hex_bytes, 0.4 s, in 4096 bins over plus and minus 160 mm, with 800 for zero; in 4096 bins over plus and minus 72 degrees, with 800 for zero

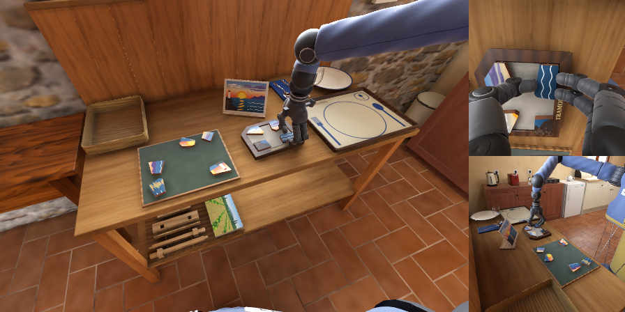R 218 598 636, 0 100 1, 38 0 -93, 31, tips 0 -28 159, 15 24 160, -15 25 160. Camera 626, 0 75 66, 100 0 0

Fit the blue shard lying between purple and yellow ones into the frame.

7FD807808800800800D1B8007BB82580083281280084081A
